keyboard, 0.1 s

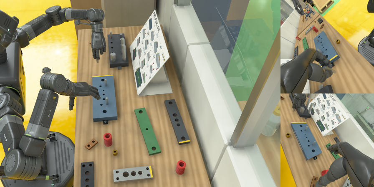R -234 940 806, 0 100 1, 76 0 64, 96, tips 15 -12 123, 21 106 124, 4 106 125, -13 107 122, -28 104 102. L -228 1050 1233, 0 100 0, -11 0 99, 3, tips 16 -37 124, 24 -54 125, 6 -55 126, -10 -43 56, -22 -42 51. Base. Camera 1163, 1 74 67, 100 -1 0

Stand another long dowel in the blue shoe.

L> d5 s27 e6 x3 thumb 0 -2 0
